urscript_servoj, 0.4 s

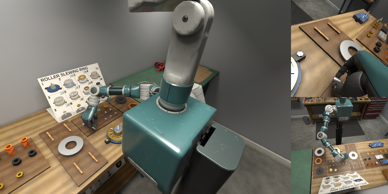R joints 59 24 -71 61 103 -79 -78, 531 -39 47, -16 -2 -99, -30 95 3, 2, tips 15 34 124, 16 60 126, 7 43 68, -10 41 60, -21 41 55. Torso joints 819. Base. Camera -78 294 757, 49 -66 -57, -75 -65 11
servoj([1.0249, 0.4267, -1.2470, 1.0598, 1.8017, -1.3851, -1.3636])
rq_move(249)
set_thumb([0.015, 0.034, 0.124])
set_index([0.016, 0.060, 0.126])
set_middle([0.007, 0.043, 0.068])
set_ring([-0.010, 0.041, 0.060])
set_little([-0.021, 0.041, 0.055])
set_torso([0.819])
set_base([0.000, 0.000, 0.0000])

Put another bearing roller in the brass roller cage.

servoj([1.0307, 0.4688, -1.2909, 1.1591, 1.8115, -1.4996, -1.5716])
rq_move(255)
set_thumb([0.016, 0.037, 0.123])
set_index([0.016, 0.056, 0.125])
set_middle([0.006, 0.044, 0.067])
set_ring([-0.011, 0.041, 0.060])
set_little([-0.021, 0.040, 0.055])
